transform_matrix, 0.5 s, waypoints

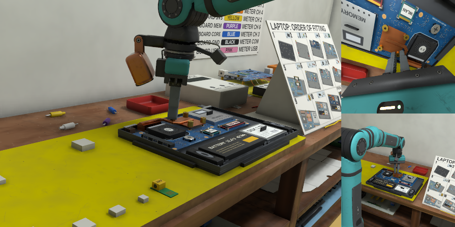R 626 -114 856, 0 0 -100, -34 94 0, 11. Camera 317 675 1086, 36 -90 -27, -91 -39 10
matrix: -0.940 -0.342 0.004 0.626 -0.342 0.940 -0.004 -0.114 -0.002 -0.005 -1.000 0.856; gripper: 0.011

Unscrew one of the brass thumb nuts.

matrix: -0.006 -1.000 0.000 0.625 -1.000 0.006 0.000 -0.114 0.000 0.000 -1.000 0.855; gripper: 0.000
